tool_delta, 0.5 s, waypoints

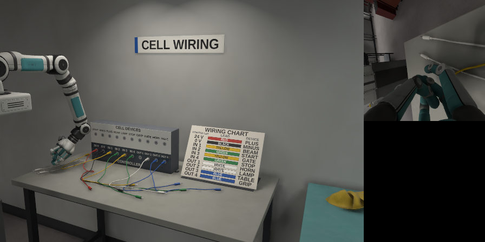R -729 579 1629, -59 71 -38, 80 57 -19, 21, tips 0 28 98, 13 -4 146, -7 -11 122, -8 12 147, -26 -8 109. Base. Camera 643, 0 20 98, 100 -1 0

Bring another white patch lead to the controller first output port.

R506508511500500500502t500499502i500500500m498498496r500500499l500500500 B500500500
